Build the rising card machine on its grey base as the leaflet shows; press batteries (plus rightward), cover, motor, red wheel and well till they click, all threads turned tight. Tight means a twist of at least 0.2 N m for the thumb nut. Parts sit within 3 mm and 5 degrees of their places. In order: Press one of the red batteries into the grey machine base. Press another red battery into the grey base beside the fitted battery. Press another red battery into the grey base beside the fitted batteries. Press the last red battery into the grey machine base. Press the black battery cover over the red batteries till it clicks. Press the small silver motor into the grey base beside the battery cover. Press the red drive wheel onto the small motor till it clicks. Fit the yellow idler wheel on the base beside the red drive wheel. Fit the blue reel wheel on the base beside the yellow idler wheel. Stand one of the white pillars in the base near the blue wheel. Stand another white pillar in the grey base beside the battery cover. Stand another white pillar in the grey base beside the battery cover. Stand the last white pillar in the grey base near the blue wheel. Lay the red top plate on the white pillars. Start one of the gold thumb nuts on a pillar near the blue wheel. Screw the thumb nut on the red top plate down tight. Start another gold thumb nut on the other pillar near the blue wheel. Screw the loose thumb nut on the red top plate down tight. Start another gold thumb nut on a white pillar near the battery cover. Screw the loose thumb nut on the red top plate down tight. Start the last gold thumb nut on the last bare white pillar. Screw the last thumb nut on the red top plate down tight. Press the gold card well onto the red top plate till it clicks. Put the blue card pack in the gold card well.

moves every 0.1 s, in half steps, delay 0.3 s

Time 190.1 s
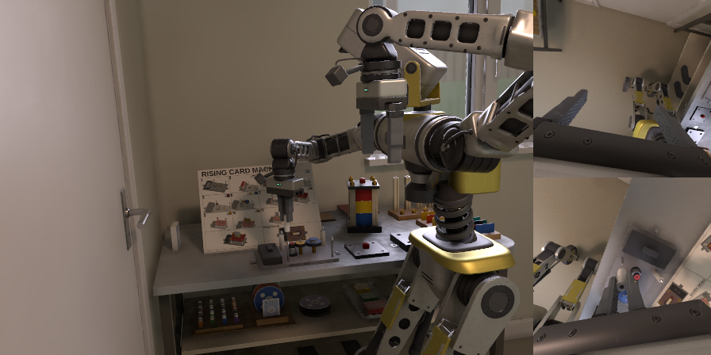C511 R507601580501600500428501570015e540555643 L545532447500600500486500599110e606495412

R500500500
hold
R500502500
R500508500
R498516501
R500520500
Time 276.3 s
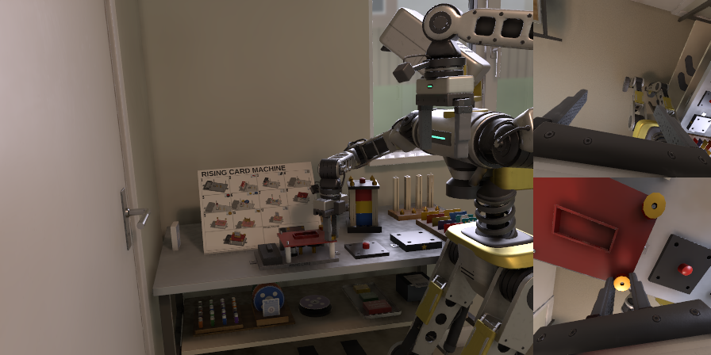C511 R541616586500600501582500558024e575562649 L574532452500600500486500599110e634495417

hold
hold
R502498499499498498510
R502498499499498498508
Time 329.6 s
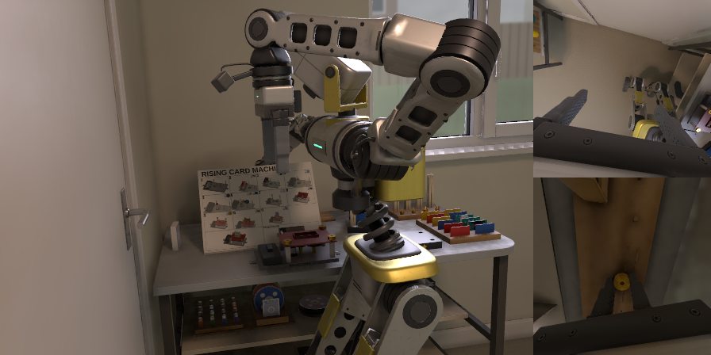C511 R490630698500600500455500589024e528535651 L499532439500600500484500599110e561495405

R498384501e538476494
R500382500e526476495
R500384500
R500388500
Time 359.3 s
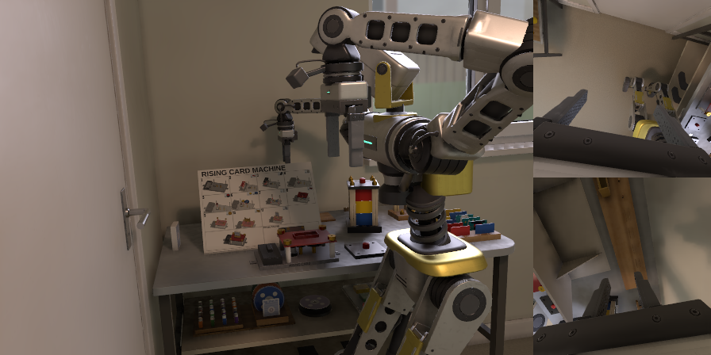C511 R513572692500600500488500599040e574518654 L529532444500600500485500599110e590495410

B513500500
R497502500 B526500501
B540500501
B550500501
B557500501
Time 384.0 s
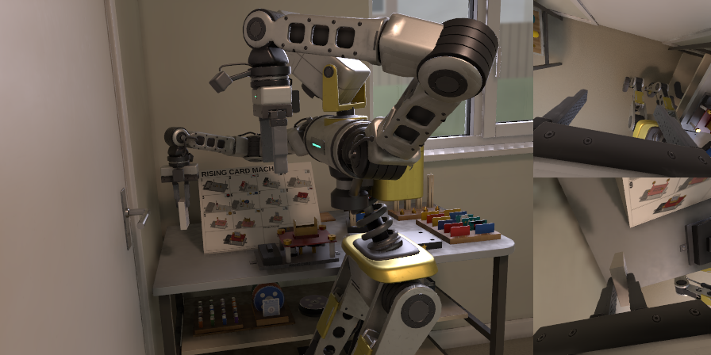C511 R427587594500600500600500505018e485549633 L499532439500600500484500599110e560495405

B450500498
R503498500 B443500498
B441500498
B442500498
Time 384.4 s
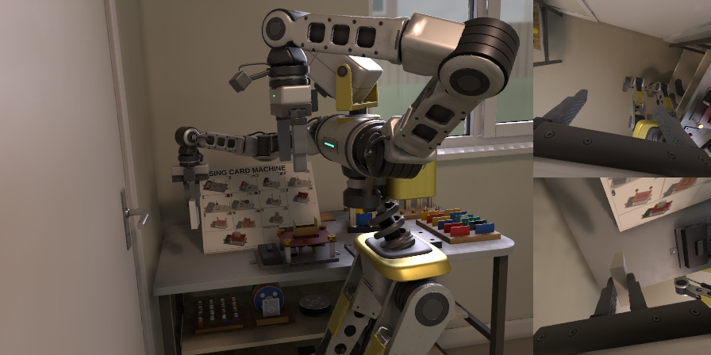C511 R437587596500600500600500504018e496549635 L509533441500600500484500599110e570495407

B448500499
B456500499
B468500499
B482500499
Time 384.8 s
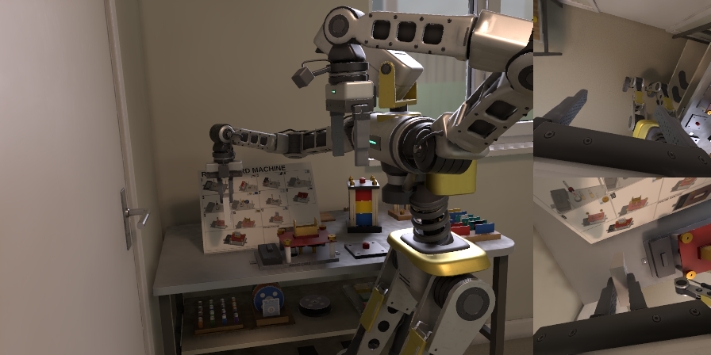C511 R464587601500600500600500504018e522549640 L534532445500600500485500599110e595495411

hold
hold
hold
hold
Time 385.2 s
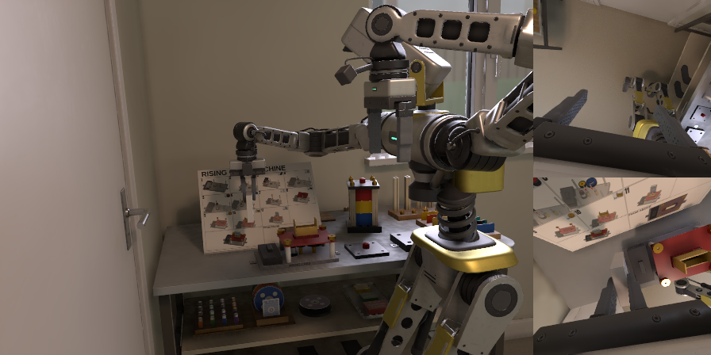C511 R479586604499600500600501503018e537549642 L549532448500600500485500599110e610495413

hold
hold
R507488500500486500500
R518478497500468500500
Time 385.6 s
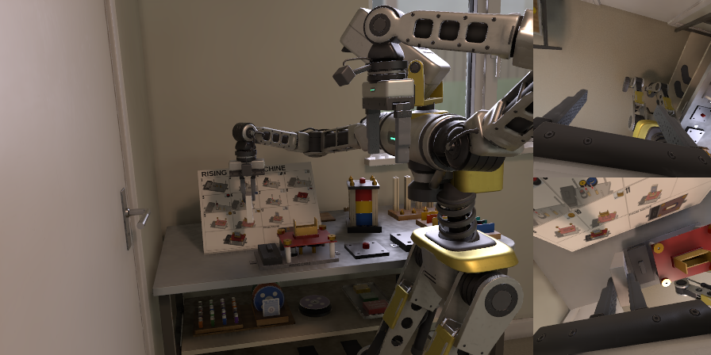C511 R478587603500600500600500503018e537549642 L548532448500600500485500599110e609495413

R540476492500448497500
R558482491499432496500
R570488489499424496500
R576494487499422496500
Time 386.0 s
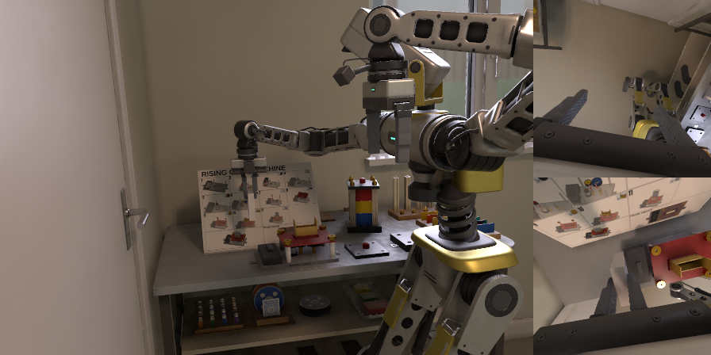C511 R480584603500600500599500515018e538548643 L548532448500600500485500599110e609495413

R577498486499420496500
R575500486496418495500
R575500486496418495500
R576500487496420495500
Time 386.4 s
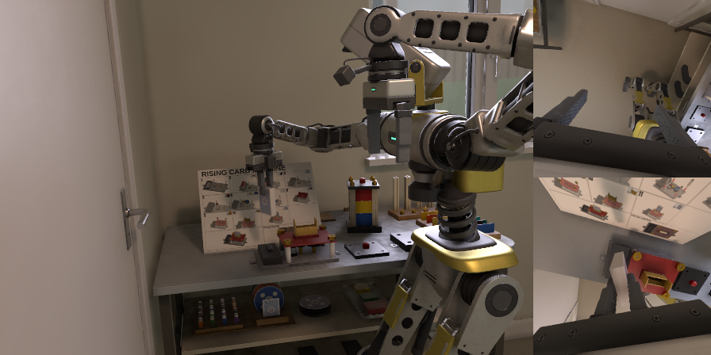C511 R495582601502600501576498565018e544546648 L548532448500600500485500599110e609495413

R571502488496424495500
R563504490496432495500
R542512493498452497500
R522516496499474498500
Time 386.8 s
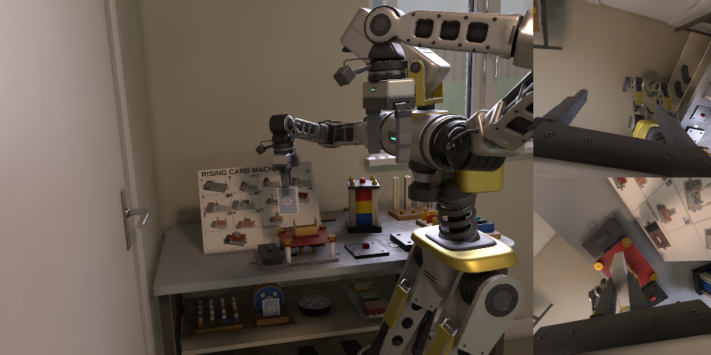C511 R511582598505600501523498597018e552543653 L548532448500600500485500599110e609495413

R507512500499490498500
hold
R500500500
hold
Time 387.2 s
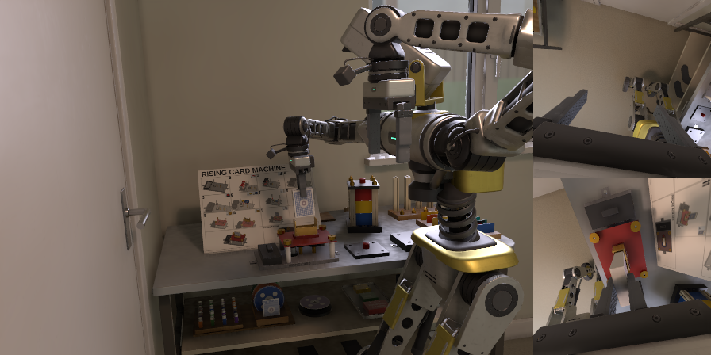C511 R521584596507600501486500599018e557541655 L548532448500600500485500599110e609495413

hold
R499504498
R497508500
R496508501
R497504500
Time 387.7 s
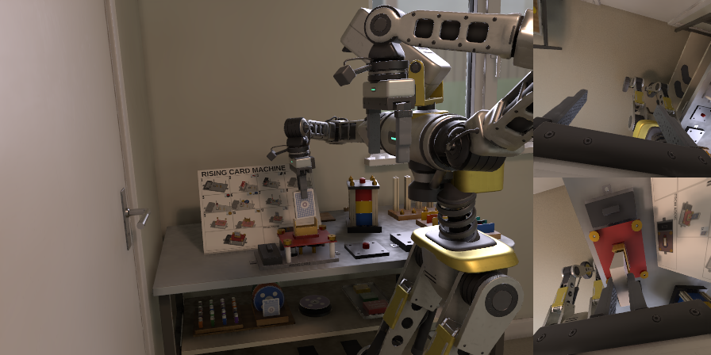C511 R522585596507600501485500599018e557541655 L548532448500600500485500599110e609495413

R502506499499500508500
R506508501498500514500
R506510501499500511500
R503514500
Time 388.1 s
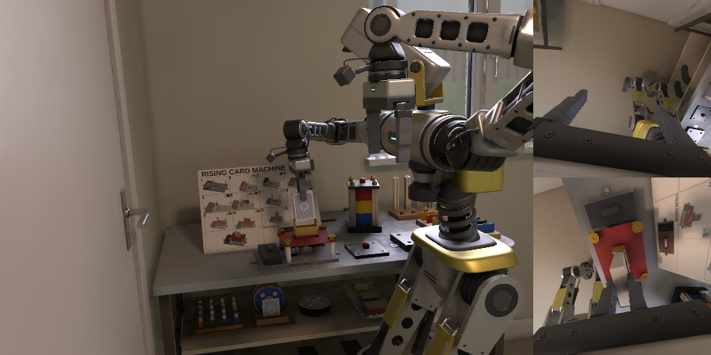C511 R521586596507600501485500599018e557541655 L548532448500600500485500599110e609495413

R501522502
R501530502
R500534500
R500536500
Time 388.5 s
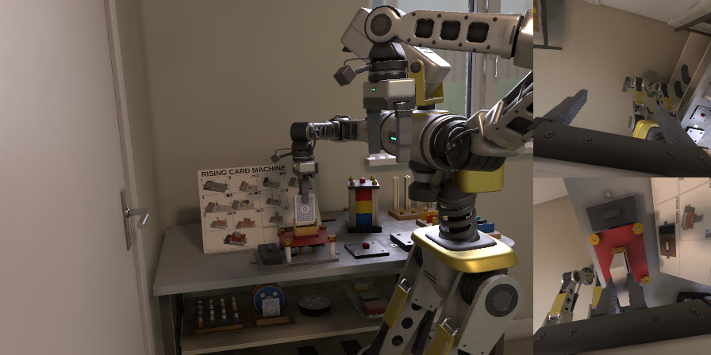C511 R522589596500600500485500599018e561539656 L548532448500600500485500599110e609495413

R500534500
R500528500
R502516499
hold
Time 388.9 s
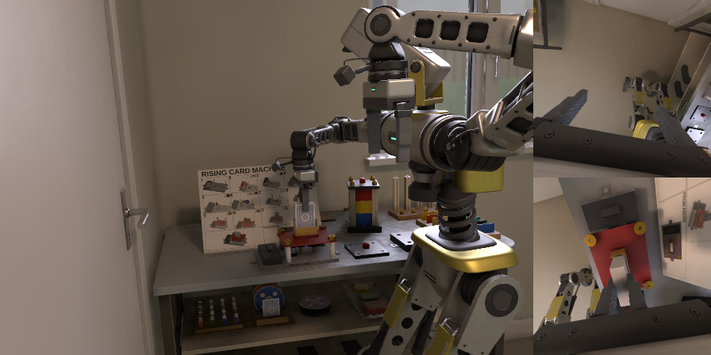C511 R522596596500600500485500599018e562540656 L548532448500600500485500599110e609495413

hold
R500502500500500500510
R500502500500500500508
hold
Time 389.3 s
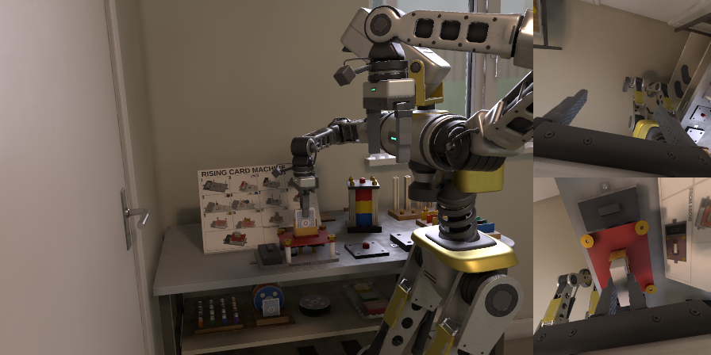C511 R522600596500600500485500599018e562541656 L548532448500600500485500599110e609495413

hold
R500486500
R500462500
R500430497
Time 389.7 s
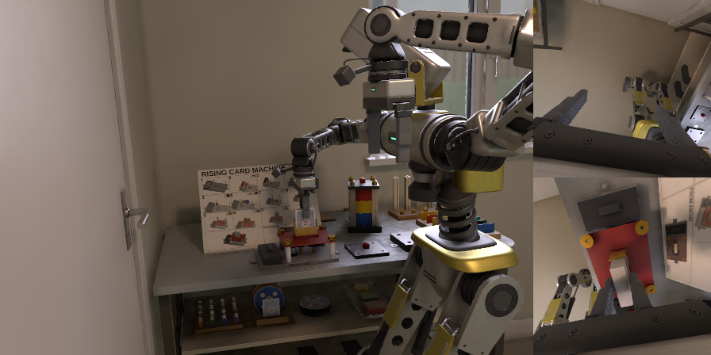C511 R522600596500600500485500599026e562541656 L548533448500600500485500599110e609495413

R498400491
R493388475
R491392452500500500500e411512460
R486418425500500500514e387504441
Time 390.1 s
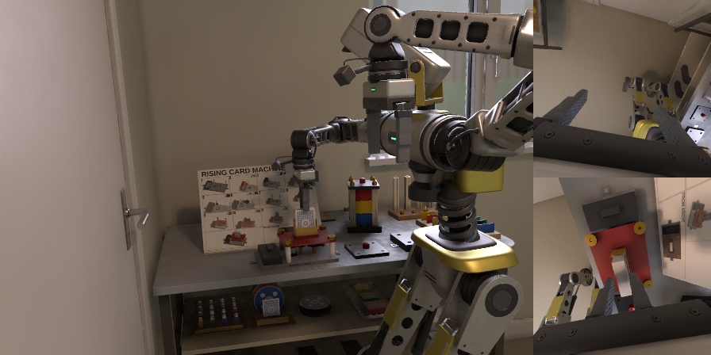C511 R522592596500600500485500599026e561539656 L548532448500600500485500599110e609495413

R477458401e381490427
R479490403e402480429
R486506430e441478449
R494508462499500498500e473484475
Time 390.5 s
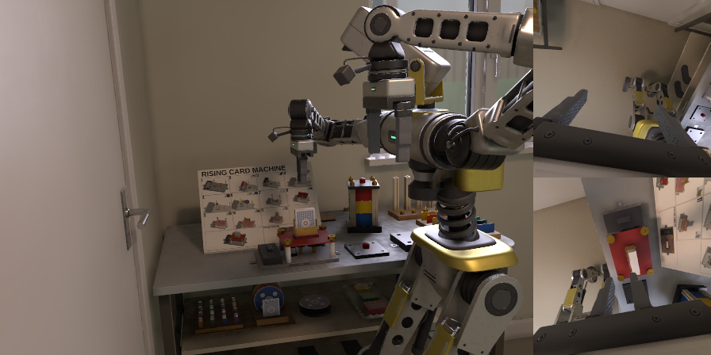C511 R520570586499600500485500599035e545541649 L548532448500600500485500599110e609494413

R496504485e491494492
hold
hold
hold
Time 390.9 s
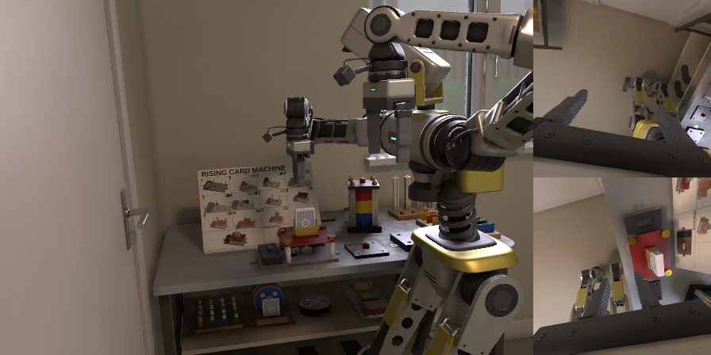C511 R517569570500600501485499599040e530537637 L548532448500600500485500599110e609494413

hold
hold
R498502501
hold
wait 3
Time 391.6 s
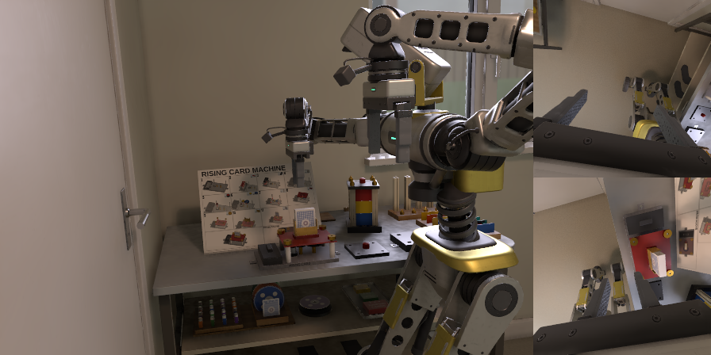C511 R516569570500600500485500599040e530537637 L548532448500600500485500599110e609495413

hold
hold
hold
hold
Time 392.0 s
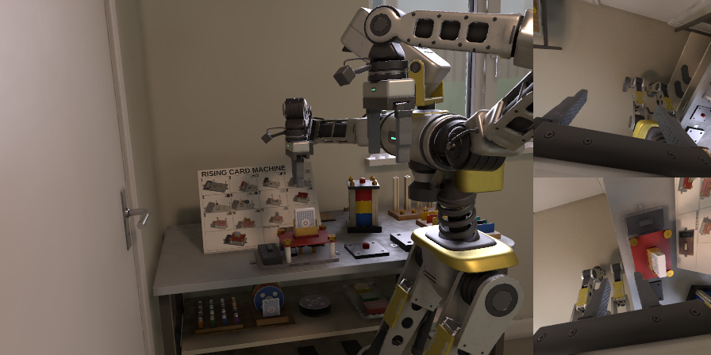C511 R516570570500600500485500599040e530537637 L548532448500600500485500599110e609495413

hold
hold
hold
hold
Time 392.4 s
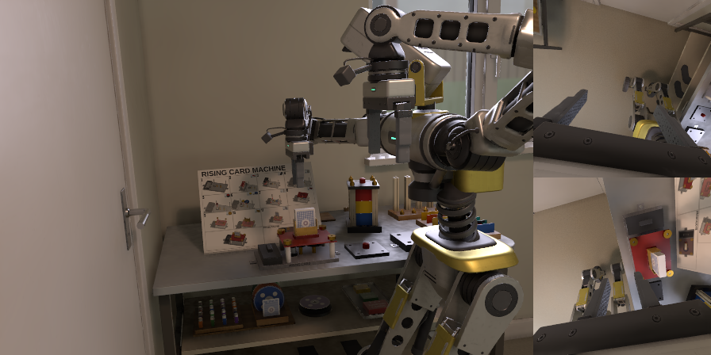C511 R516570570500600500485500599040e530537637 L548532448500600500485500599110e609495413

done
